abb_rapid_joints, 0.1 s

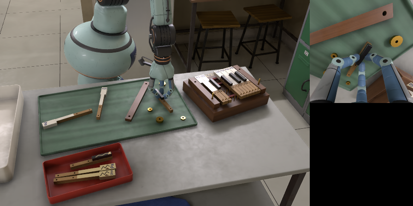R joints 59 30 120 17 27 -104, 190 -367 34, 0 0 -100, 87 49 0, 15, tips 0 -13 148, 14 9 147, -13 9 147. Torso joints 251. Base. Camera 192 -1398 818, -2 78 -63, 100 4 1
MoveAbsJ [59.0,30.0,119.6,17.3,26.6,-103.8], vmax, fine, tool0;
g_MoveTo 14.6;
Set_thumb [0.0,-13.2,147.5];
Set_index [13.6,9.0,147.2];
Set_middle [-13.4,9.3,147.4];
Set_torso [250.9];
Set_base [0.0,0.0,0.0];

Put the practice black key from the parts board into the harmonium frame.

MoveAbsJ [59.1,29.1,119.7,16.8,27.4,-103.4], vmax, fine, tool0;
g_MoveTo 0.0;
Set_thumb [0.0,1.2,140.5];
Set_index [7.2,-2.3,141.9];
Set_middle [-7.8,-0.6,142.9];
Set_base [0.0,0.2,0.0];
